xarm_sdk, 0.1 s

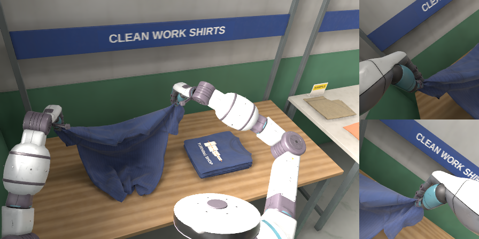R 899 -145 380, 35 6 -93, 92 17 36, 0, tips 22 52 154, 34 66 156, 6 62 154. L 886 420 357, 33 -6 -94, -92 17 -34, 0, tips 21 -49 154, 30 -64 155, 6 -63 155. Base. Camera -255 331 1262, 72 -31 -62, -34 -94 8
right.set_servo_cartesian([899.0, -145.1, 380.4, 159.0, 0.2, 100.2])
right.set_gripper_position(0)
right.move_thumb(22.0, 51.9, 153.9)
right.move_index(33.6, 66.4, 155.8)
right.move_middle(5.9, 62.5, 153.7)
left.set_servo_cartesian([886.1, 419.7, 356.5, -160.1, 0.0, -100.6])
left.set_gripper_position(0)
left.move_thumb(20.6, -48.8, 153.7)
left.move_index(30.3, -63.6, 155.2)
left.move_middle(6.3, -62.8, 154.7)
base.move(0.0, 0.0, 0.0)

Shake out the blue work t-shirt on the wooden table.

right.set_servo_cartesian([889.5, -146.5, 400.9, 156.9, 0.1, 100.2])
right.move_thumb(25.5, 84.7, 139.4)
right.move_index(28.2, 42.7, 145.0)
right.move_middle(6.7, 54.0, 149.4)
left.set_servo_cartesian([881.1, 426.9, 392.7, -157.2, -0.1, -101.1])
left.move_thumb(24.8, -81.1, 139.2)
left.move_index(28.3, -42.0, 145.2)
left.move_middle(6.9, -52.2, 149.0)
base.move(-0.1, -0.1, 0.0)
